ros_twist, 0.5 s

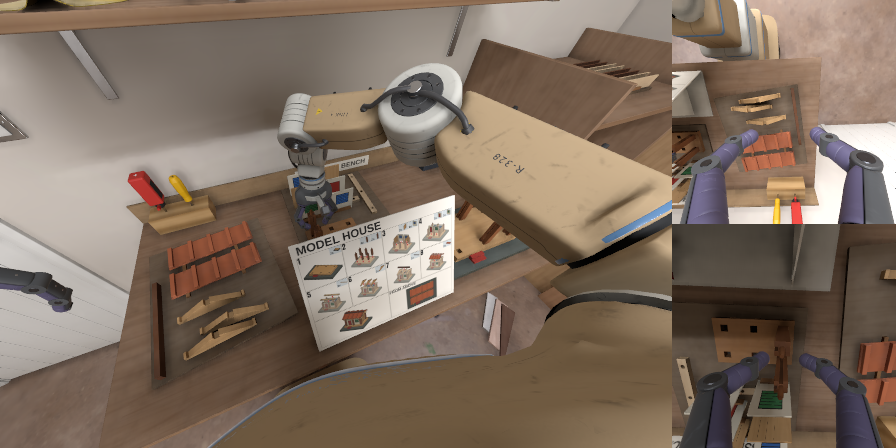R 490 -124 156, 1 0 -100, -1 100 0, 34, tips 0 -25 146, 0 25 146. L 308 296 366, 0 0 -100, -1 100 0, 60, tips 0 38 146, 0 -38 147. Base. Head -21 50. Camera 88 -26 643, 60 -23 -77, -36 -93 0

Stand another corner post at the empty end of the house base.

right_twist: {linear: {x: -0.001, y: -0.001, z: -0.061}, angular: {x: 0.00, y: 0.01, z: 0.01}}
right_gripper: {position: 0.034}
right_thumb: {thumb_x: 0.000, thumb_y: 0.000, thumb_z: 0.000}
right_index: {index_x: 0.000, index_y: 0.000, index_z: 0.000}
left_twist: {linear: {x: 0.000, y: 0.001, z: 0.000}, angular: {x: 0.00, y: 0.00, z: 0.00}}
left_gripper: {position: 0.060}
left_thumb: {thumb_x: 0.000, thumb_y: 0.000, thumb_z: 0.000}
left_index: {index_x: 0.000, index_y: 0.000, index_z: 0.000}
cmd_vel: {linear: {x: 0.000, y: 0.000}, angular: {z: 0.000}}
head: {pan: 0.00, tilt: 0.00}
